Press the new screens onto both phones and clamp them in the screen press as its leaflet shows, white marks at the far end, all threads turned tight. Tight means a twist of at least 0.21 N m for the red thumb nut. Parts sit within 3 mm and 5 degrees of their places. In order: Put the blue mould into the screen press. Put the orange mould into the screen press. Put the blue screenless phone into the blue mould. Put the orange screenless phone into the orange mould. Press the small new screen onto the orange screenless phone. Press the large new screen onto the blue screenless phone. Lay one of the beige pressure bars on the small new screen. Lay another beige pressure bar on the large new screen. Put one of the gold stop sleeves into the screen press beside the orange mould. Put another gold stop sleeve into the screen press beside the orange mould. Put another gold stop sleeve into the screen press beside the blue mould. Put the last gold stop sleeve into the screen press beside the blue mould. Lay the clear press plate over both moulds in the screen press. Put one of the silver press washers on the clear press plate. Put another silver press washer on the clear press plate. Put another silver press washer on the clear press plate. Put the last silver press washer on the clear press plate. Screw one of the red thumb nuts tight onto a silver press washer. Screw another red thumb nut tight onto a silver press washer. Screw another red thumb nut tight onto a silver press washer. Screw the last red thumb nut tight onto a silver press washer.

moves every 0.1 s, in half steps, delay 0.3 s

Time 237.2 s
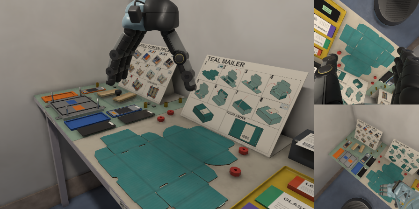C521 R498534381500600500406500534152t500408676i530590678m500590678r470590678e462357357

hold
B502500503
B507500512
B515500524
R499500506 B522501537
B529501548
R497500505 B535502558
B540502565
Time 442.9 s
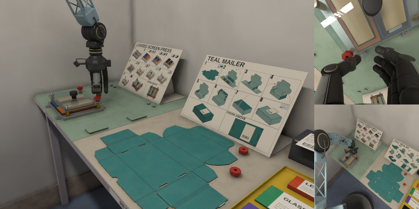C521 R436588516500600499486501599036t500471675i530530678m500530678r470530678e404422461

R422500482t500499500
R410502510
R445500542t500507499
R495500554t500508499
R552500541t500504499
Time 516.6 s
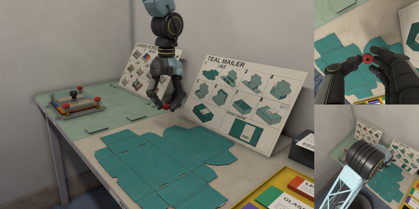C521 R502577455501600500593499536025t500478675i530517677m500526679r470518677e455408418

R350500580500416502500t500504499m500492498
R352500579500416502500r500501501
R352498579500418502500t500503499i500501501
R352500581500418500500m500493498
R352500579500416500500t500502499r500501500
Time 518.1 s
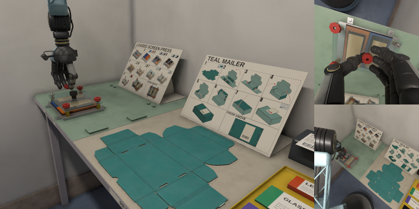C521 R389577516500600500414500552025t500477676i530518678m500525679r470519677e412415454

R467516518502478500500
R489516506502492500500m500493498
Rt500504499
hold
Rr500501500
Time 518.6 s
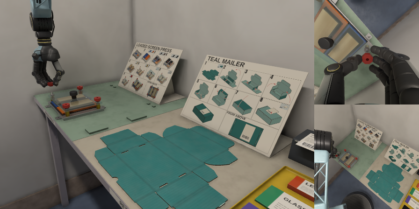C521 R370580527500600500401500512025t500477676i530518678m500525679r470519677e407424460

Rt500503499i500501500
R502502498500500502500
R503510491501500504500
R503516485499500504500t500504499m500492498
R504518489t500505499i500499500r500499500
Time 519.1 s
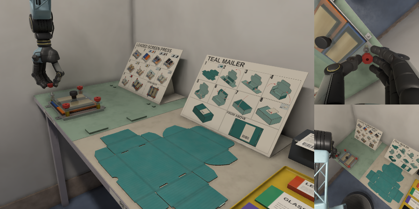C521 R370581526500600500401500512025t500476676i530519678m500525679r470520678e407424460

R503516495500500502500
R502516500
R500514502m500493498
R499512504t500504499i500501500r500501500
R499510504t500503499m500494498
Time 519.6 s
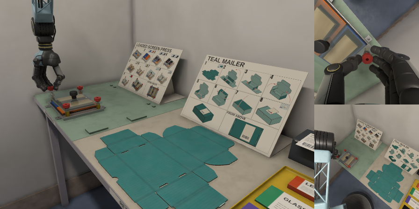C521 R370584525498600500401498512025t500476676i530518678m500525679r470519677e409426461

R500508500t500502499
R500508500500506500500i500501500r500501500
R500510498500528500500t500503499e491502504
R500508498500554500500t500505499i500499500r500499500
R502504498500578500500t500507498m500493499
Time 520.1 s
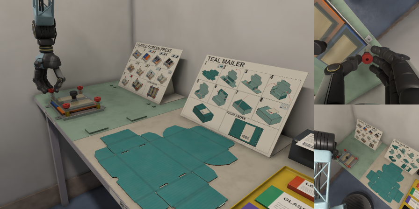C521 R370587525497600500401497513026t500476676i530519678m500525679r470520678e408428462

R500500498500594500500t500507498m500492498r500498500
R500500498500604500500m500493498
R500500498500606500500t500505498
R500500498500598500500t500504499m500494498r500501500
R498500498500582500500t500503499i500501500
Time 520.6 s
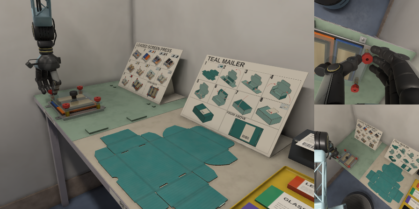C521 R370588525498600502438497579025t500476676i530518678m500525679r470518678e398424463

R500500500500556500500m500495499r500502500
R500500500500528500500t500503499
Rm500494498
Rt500505499m500493498r500499500
Rt500506498i500499500
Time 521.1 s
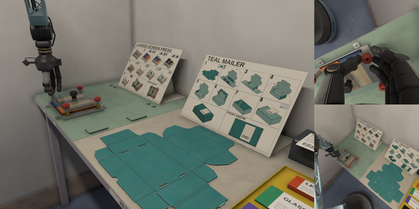C521 R370588525499600503485497599026t500476676i530519678m500525679r470520678e387421463

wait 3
R500502498
Rt500505499
Rt500504499m500494498
R500500500
hold
R494500503t500503499m500495499
R464498525496500499500t500501500m500498500
R435496548t500499500m500501500
R447498566496500499500i500501500r500501500e479538520
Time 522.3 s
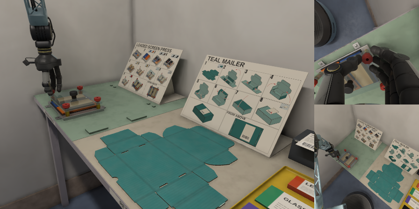C521 R370588524499600503485497599025t500476676i530518678m500525679r470519678e387421463

R496500566i500502500m500503500r500502500
R552500543500500500500t500500499i500505500m500503500r500505500
R579498520t500495499i500509500m500506499r500508500
R575500489t500490500i500510500m500507499r500509500
R550502463t500488501m500504500
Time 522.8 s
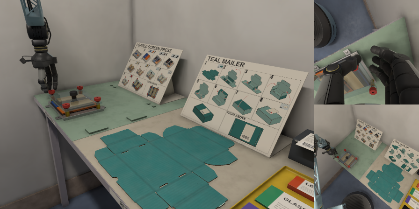C521 R364588536501600499486501599028t500475676i530519678m500526678r470520678e385429467

R497500452m500501500
R450498456t500497500m500499500
R419502480r500501500
R413500512t500504499m500499500
R448500540t500508499
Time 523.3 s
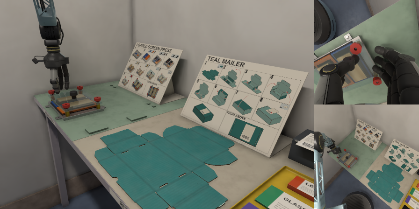C521 R374588531500600500486500599043t500465676i530530678m500532678r470529678e389424465

R497500553t500509499
R552500541t500504500
R581500522t500501500
R585502489
R556504462t500493502
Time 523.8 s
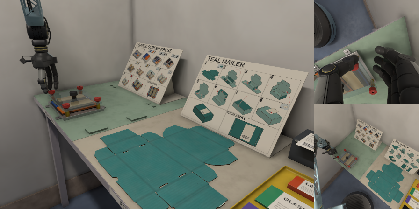C521 R364588537500600500486500599036t500471675i530530678m500531678r470530678e384428467

R497502450t500493502
R450498456t500497500
R421500480t500499500e456492502
R410500510e453508508
R444500540t500507499e472522511
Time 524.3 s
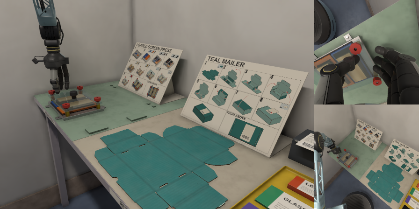C521 R373588530500600500485500599043t500465676i530530678m500531678r470530678e388424465

R495500554t500508498e498530513
R552500541t500504499
R581500522t500501500
R583502489
R556504460t500493502
